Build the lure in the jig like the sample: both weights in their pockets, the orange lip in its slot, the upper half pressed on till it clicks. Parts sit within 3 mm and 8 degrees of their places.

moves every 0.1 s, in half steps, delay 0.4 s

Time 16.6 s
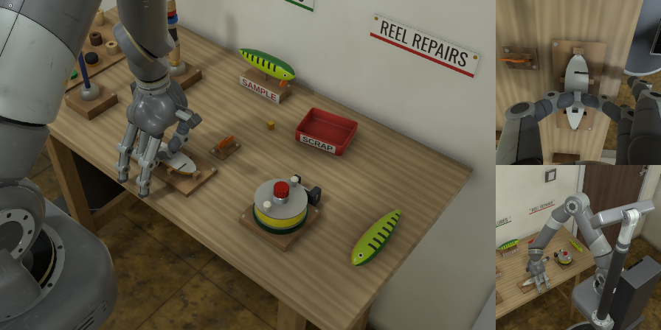C545 R458699453503600503436504423015t500479658i530598675m500517660r470598675e466545402

hold
Ri500503497r500503497
Ri500503497r500503497
Ri500503497r500503497
R500494500
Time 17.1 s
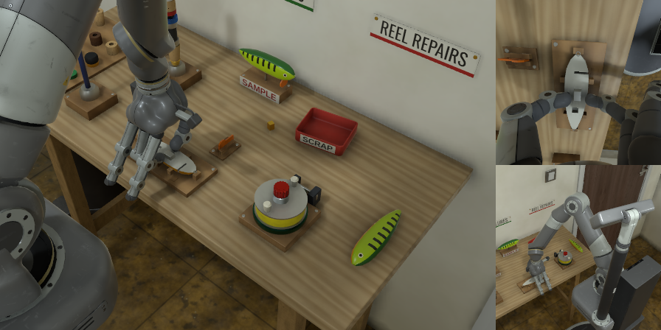C545 R458699453503600503436504423022t500476658i530621661m500521660r470621661e466545402

R500484500i500503497r500503497
R509474505500506500500i500503497r500503497
R527464514500516500500i500506494r500506494
R550464528500538500500t500501500
R574476539499564502500r500507494
R585488548499582502500
R585496548499590502500r500504497
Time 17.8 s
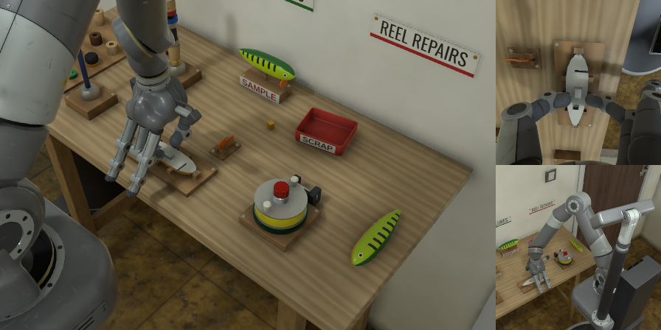C545 R459695454503600503433504426022t500476658i530618663m500521660r470618663e466543399

R579498546500592503500r500503497
R578498543502592501500
R580500544502592501500
R581502546502590501500
R580504544503582500500
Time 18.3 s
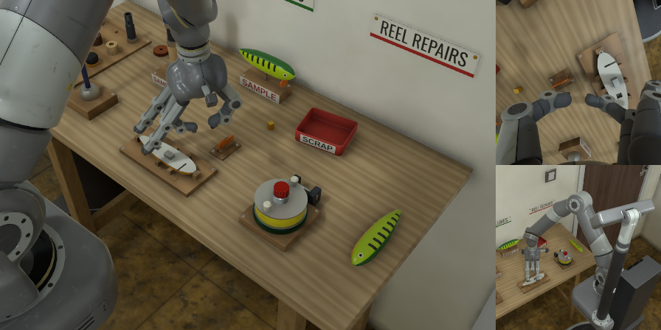C545 R480690466502600499401502487022t500477658i530619662m500521660r470623659e471548402

R577506542503570500500
R560508534501550498500
R538512520501528498500
R515510510501512498500
R506504502
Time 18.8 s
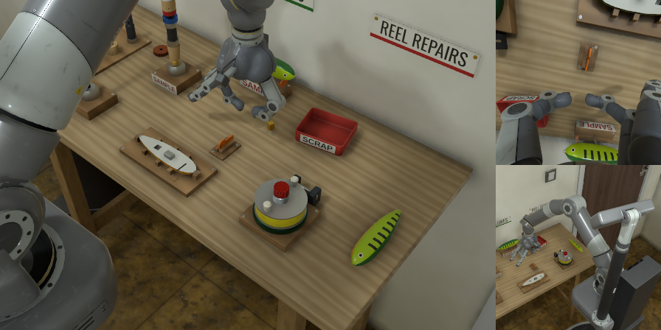C545 R502691478500600499425500566022t500477658i530619662m500521660r470625657e475559409

hold
hold
hold
R501512498
R501528498500498500500
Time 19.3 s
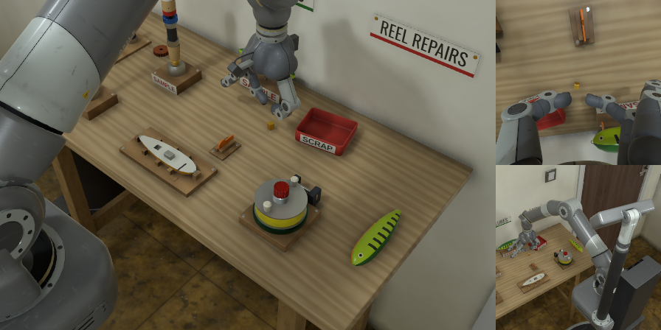C545 R510693482500600500440500580022t500477658i530619662m500521660r470625657e476563412

R503542500
R503546500502498501500
R500538500
R500522500500498500500
R500508500
hold
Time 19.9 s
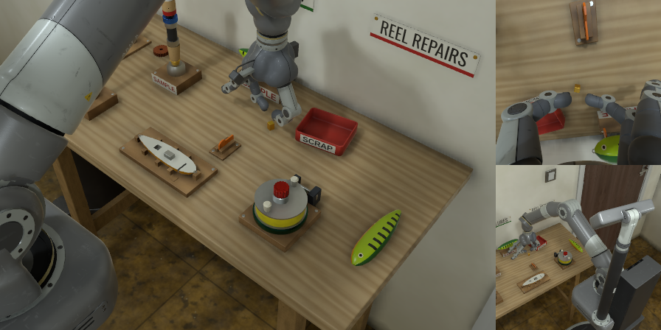C545 R510700482500600500439500579022t500477658i530619662m500521660r470625657e478568414

hold
hold
Rt500504500m500496500
Rt500505500m500495500
Rm500495500
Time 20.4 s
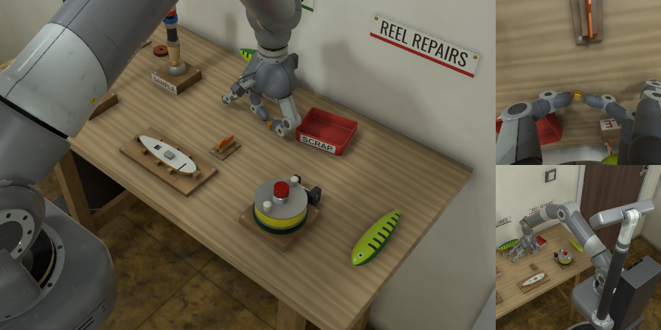C545 R510704482500600500438500579022t500477658i530619662m500521660r470625657e479570414

Rt500504500m500495500
Rt500503500m500495500
Rt500504500m500495500
Rt500504500m500495500
Rt500500499m500499499
Rt500502498i500504496m500495497r500497503
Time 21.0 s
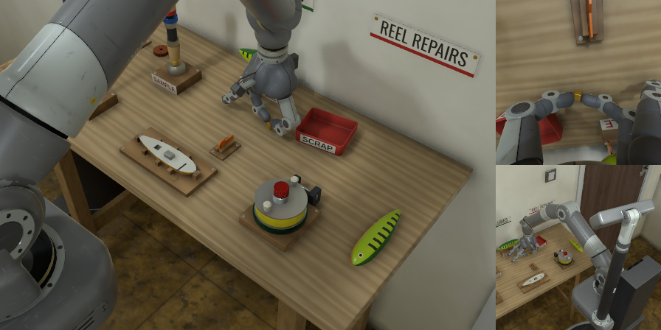C545 R510704482500600500438500579010t500482658i530619662m500515660r470625657e479570414

Ri500502498r500493506
R500500500t500503498i500501499m500495497
R498490499i500501499m500495498
R496476499500502500500i500501499r500495504
R484454495500514500500t500504498i500501500m500494497r500494505
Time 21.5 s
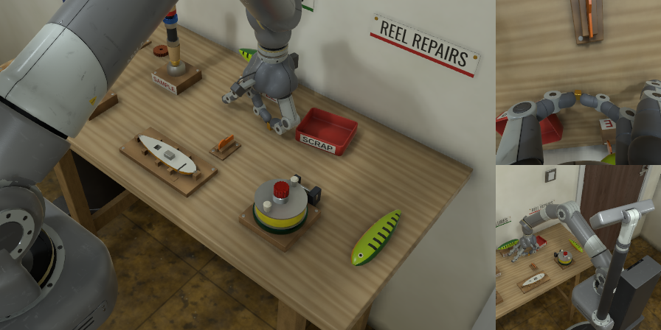C545 R510704482500600500438500579005t500483658i530618662m500512660r470624658e479570414

R466440488500526500500i500500499m500493497r500493505
R439444476500542500500t500505497i500499500m500492496r500496503
R414462466500558500500t500506497i500494504m500491496
R401480463499568502500i500492505m500490495r500497502
R399490462499572502500t500507496i500492505
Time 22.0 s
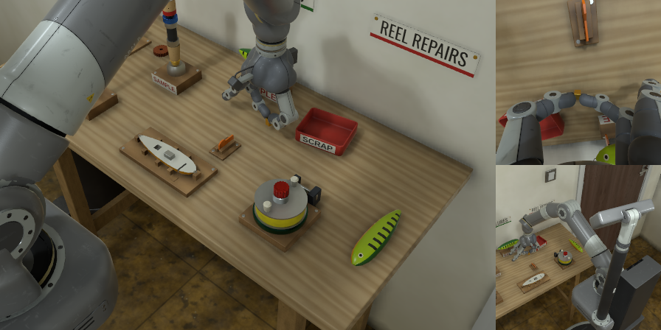C545 R508697481500600500444500583005t500484658i530615665m500512660r470614666e475562412

R401496461497574500500t500508496i500492505m500489494r500496503
R399498462499576502500i500492505m500488493r500495503
R399502462500572500500i500492504r500497502
R402504462499564502500
R411506467499552502500t500508495i500496502r500498501
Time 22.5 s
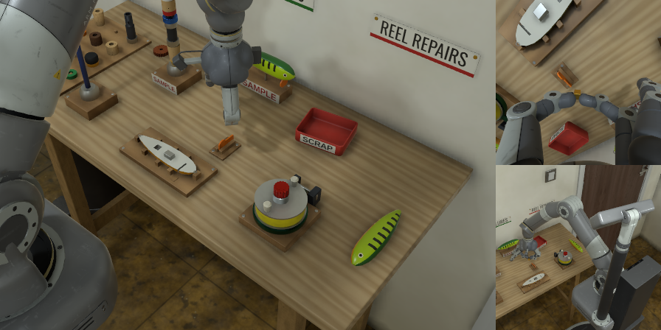C545 R483689472500600501502499600004t500484658i530606670m500511660r470609669e455546409

R426510474497538500500i500497501r500498501
R453514482499522502500
R476516491499510502500r500498501
R495512496
R500504500500500500500
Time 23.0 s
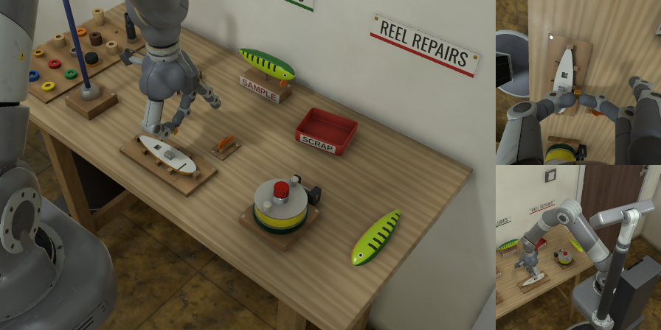C545 R457690462500600500558500581004t500484659i530597675m500511660r470604672e437540408

Rr500498501
hold
hold
R502508501496500499500r500498501
R502516504491502498500
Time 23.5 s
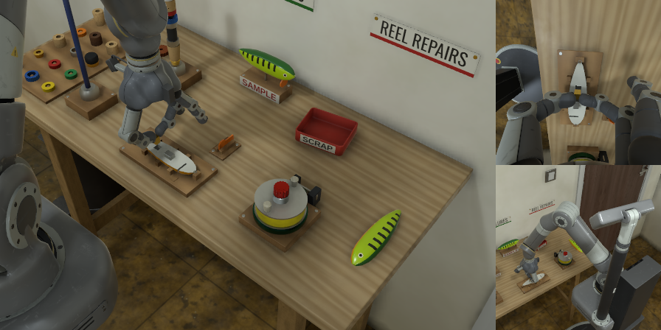C545 R452693460500600500564500577004t500484659i530595676m500511660r470602673e436541409

R500518503
R499512502497500500500
R500508500
R500508500
R500508500
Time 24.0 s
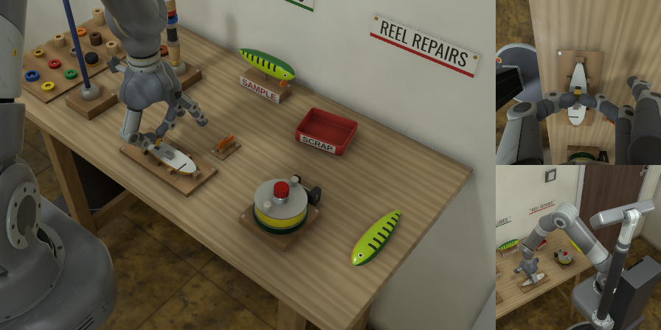C545 R452695461501600496565503576004t500484659i530595676m500511660r470600674e435544412

R500506497
R500506497
R500504500
hold
R500500500
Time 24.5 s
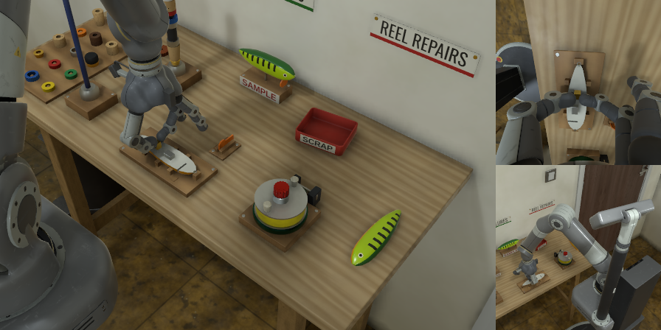C545 R452698461501600495565503576004t500484659i530595676m500511660r470600675e435545414

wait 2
Rt500504498m500494497r500499500
Rt500501500m500499500r500501500
Rt500498500m500502500r500501500
Rt500497500m500503500
Rt500495500i500502499m500506500r500501499
Rt500493500i500514492m500509500r500511493
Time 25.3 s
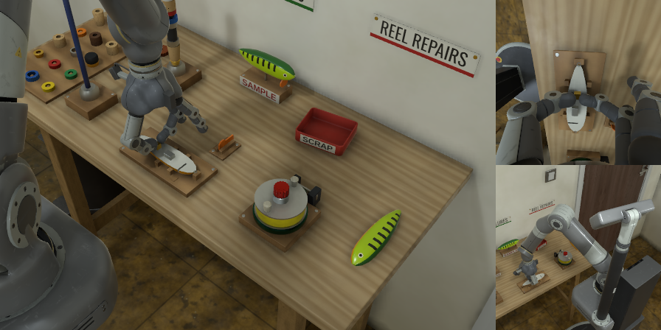C545 R452699461501600495565503576004t500484659i530595676m500511660r470599675e435546414

Rt500495499i500520489r500513492
Ri500518489r500514490
Ri500513491r500511492
Ri500511492r500510492
Ri500508494r500508493
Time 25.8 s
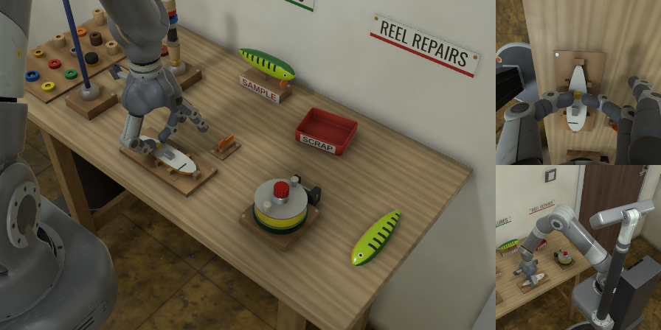C545 R452699461501600495565503576017t500478659i530603672m500519660r470606671e435546414

Ri500504496
Ri500501499r500504496
Ri500503497r500503497
R500494500i500503497
R500486500i500504496
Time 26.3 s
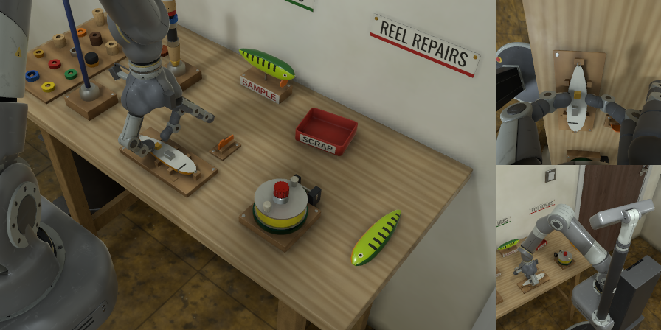C545 R452699461501600495565503576022t500476658i530624658m500521660r470621660e435546414

R507472501502508501500r500503497
R520458501503522500500i500503497
R537458502501544498500t500501500m500498499r500506495
R553470504503570497500t500503499i500502498m500495498r500505496
R562484506504584495500t500501500i500504496m500498499r500506495
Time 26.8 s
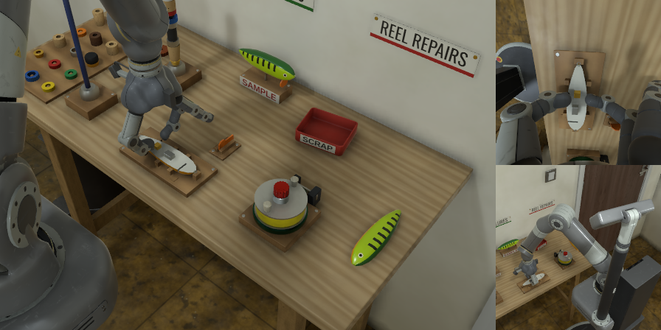C545 R452697461500600495565503576022t500476658i530621660m500521660r470619662e435544412

R560492505504588495500t500503499i500503498m500495498r500501499
R559496504502590494500t500502501i500505496m500500501r500502498
R557500505502588494500t500501500i500503497m500498500r500501499
R559504507501586493500t500501500i500502498m500501501r500503497
R563506505501582493500t500501500i500502498
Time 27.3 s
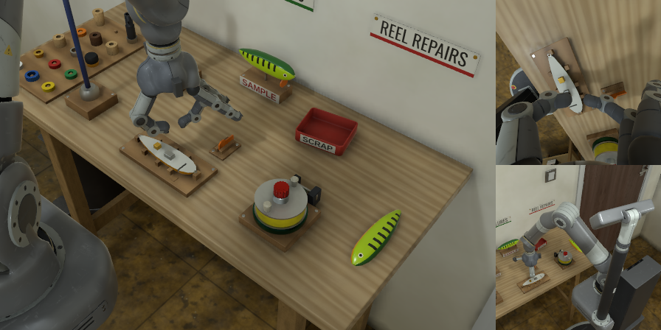C545 R465688462501600498597499526018t500477657i530620661m500518659r470623658e434542410

R553510504499564494500i500504496
R534512502500540497500r500504496
R516510503500518497500i500504496
R507506501500506497500i500503497
hold
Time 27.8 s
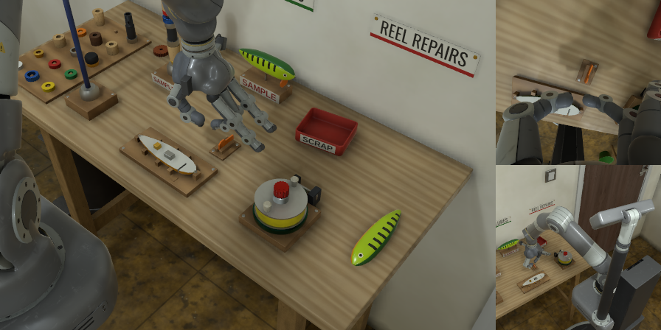C545 R482689463505600497584494447015t500479658i530622660m500517660r470622659e431549418

hold
hold
R498512499i500503497
R500526500
R501542498
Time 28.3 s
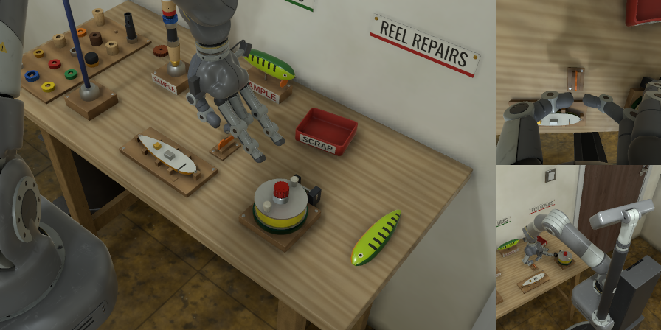C545 R485691463506600495576493436015t500480658i530621660m500517660r470622659e431551419

R501546498i500503497
R500536500
R500522500i500503497
Ri500503497
R500502500i500503497
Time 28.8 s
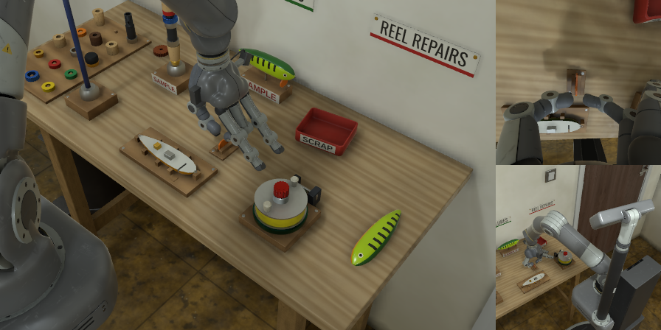C545 R485699463506600495576493436015t500480658i530619662m500517660r470622659e433556423

Ri500503497
hold
Rt500504500i500509493m500496500r500503497
Rt500505500
Rm500496500
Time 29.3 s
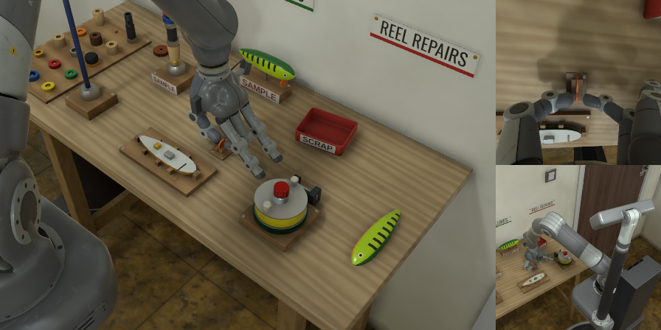C545 R485702463506600495577493436015t500480658i530616665m500517660r470622659e433558424

Rt500504500m500496500r500503497
Rt500504500m500496500
Rt500504500m500496500
Rt500504500m500496500
Rt500500499m500499499
Rt500502498i500499501m500495497r500501499
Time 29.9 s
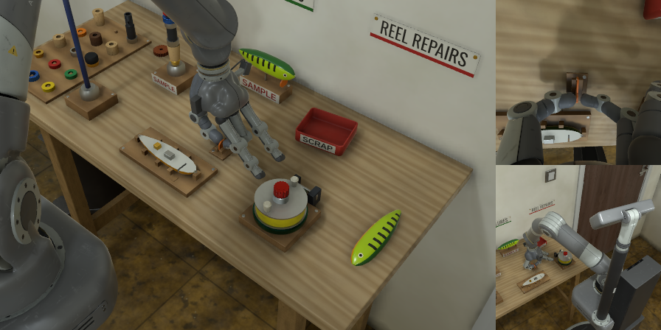C545 R485702463506600496577493436004t500485658i530623658m500512660r470621660e433558424

Rt500505496i500494505m500491494r500497502
R500498500i500491507m500490494r500494505
R500490500t500506497i500491507m500490495r500494505
R500480497i500492506r500495503
R497464495i500492505r500496503
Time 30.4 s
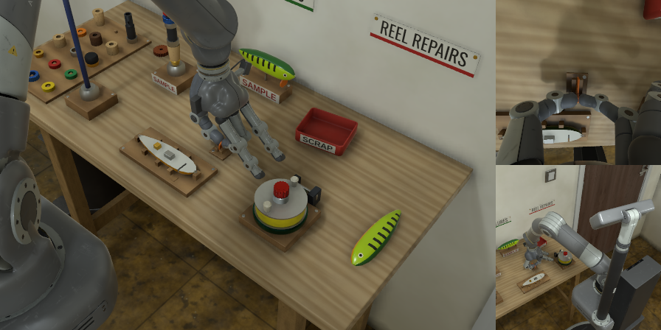C545 R485702463506600496577493436000t500487658i530623659m500510659r470620662e433558424

R491454492i500492505r500496503
R470458480i500492505r500495503
R448472463i500492505r500498501
R436482448498500499500
R434490441r500497501
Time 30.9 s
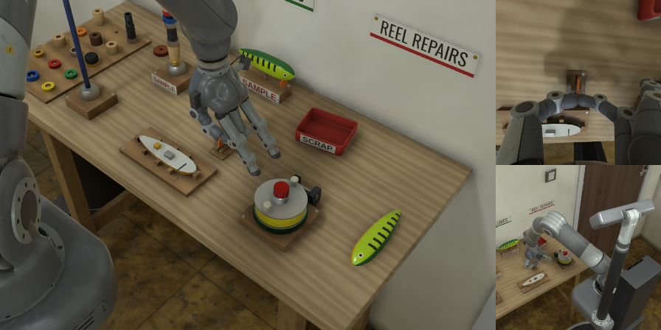C545 R485696463506600496577493436000t500488657i530609669m500509659r470610669e431552420

R445496445497500500500
R455502451496502499500r500495503
R464512455r500494503
R467522461
R480526476
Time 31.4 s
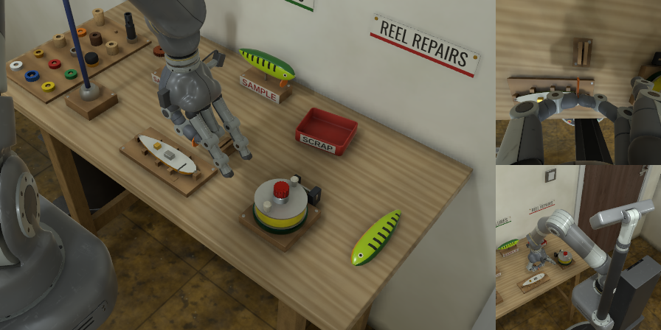C545 R470690450506600496576492436000t500488657i530600675m500509659r470605672e422542411

R493524492r500497501
R500516497500500500500
Rr500497501
hold
hold
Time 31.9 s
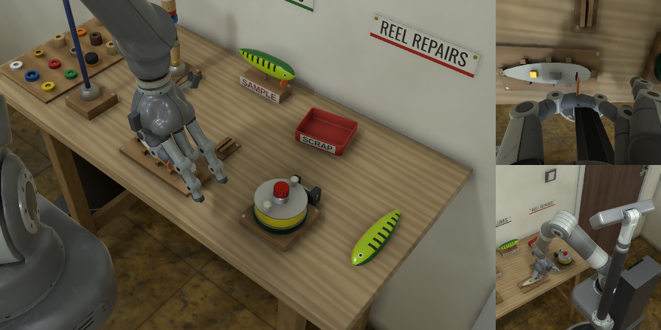C545 R461695441507600494576491435000t500488657i530600675m500509659r470598675e419542410

R503508503
R505516504499500502500
R503514503
R502508501
R499502502
